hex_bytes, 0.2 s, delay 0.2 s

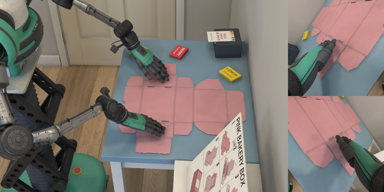R -94 1233 1135, -8 100 -3, 94 8 32, 31, tips 56 104 75, 27 143 97, 4 156 99, -18 145 98, -40 123 85. L -64 1233 1480, -8 100 5, -87 -9 49, 31, tips 56 -104 74, 27 -143 97, 4 -156 98, -18 -145 97, -40 -122 85. Base. Camera 2080, -3 67 74, 100 5 0

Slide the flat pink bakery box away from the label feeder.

80179C814800800800B1880080080080080080080080080080080080080080080084B83E805800800800B57800800800800800800801811812800800800800800800800800800
